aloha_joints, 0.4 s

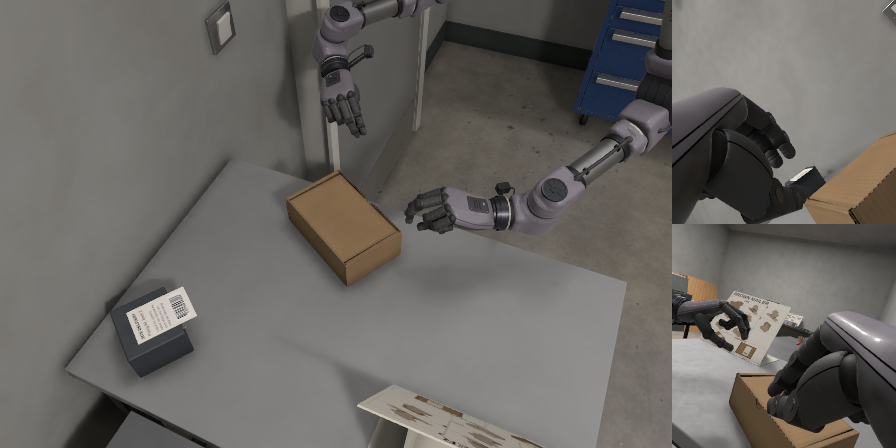R joints -6 10 103 81 -66 -54, 418 -102 162, 7 67 -74, 59 57 57, 0, tips 15 38 125, 21 52 126, 5 51 126, -11 40 66, -27 37 59. L joints -10 13 93 117 -35 -105, 476 153 143, 67 -47 -57, -47 33 -82, 26, tips 15 -26 124, 22 -68 125, 5 -67 125, -11 -40 66, -27 -38 60. Torso joints 690. Base. Camera 973 650 1012, -33 -53 -78, -81 58 -5
[-0.179, 0.235, 1.625, 2.046, -0.618, -1.839, 0.28, 0.015, -0.026, 0.124, 0.022, -0.068, 0.125, 0.005, -0.067, 0.125, -0.011, -0.040, 0.066, -0.027, -0.038, 0.060, -0.097, 0.180, 1.792, 1.416, -1.143, -0.946, 0.00, 0.015, 0.038, 0.125, 0.021, 0.052, 0.126, 0.005, 0.051, 0.126, -0.011, 0.040, 0.066, -0.027, 0.037, 0.059, 0.690, 0.000, 0.000, 0.000]

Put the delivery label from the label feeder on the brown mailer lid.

[-0.175, 0.235, 1.623, 2.044, -0.618, -1.838, 0.28, 0.015, -0.026, 0.124, 0.022, -0.067, 0.125, 0.005, -0.067, 0.125, -0.011, -0.039, 0.066, -0.027, -0.037, 0.059, -0.093, 0.180, 1.790, 1.415, -1.144, -0.946, 0.00, 0.017, 0.055, 0.119, 0.020, 0.043, 0.122, 0.005, 0.043, 0.122, -0.011, 0.040, 0.063, -0.027, 0.037, 0.057, 0.690, 0.037, 0.036, -0.086]
